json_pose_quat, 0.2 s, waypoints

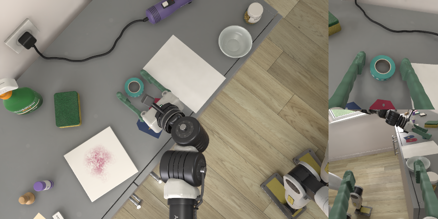R 553 -73 974, -32 90 -30, 95 31 -7, 124. L 690 419 826, 82 12 -56, 14 -99 0, 74. Camera 470 485 1832, 12 -9 -99, -59 -81 1
{"right": {"position": [0.553, -0.073, 0.974], "rotation": [0.494, -0.489, -0.641, -0.326], "gripper": 0.124}, "left": {"position": [0.690, 0.419, 0.826], "rotation": [0.034, -0.880, -0.063, -0.469], "gripper": 0.074}}

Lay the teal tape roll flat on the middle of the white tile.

{"left": {"position": [0.690, 0.420, 0.825], "rotation": [0.032, -0.879, -0.064, -0.471], "gripper": 0.046}}
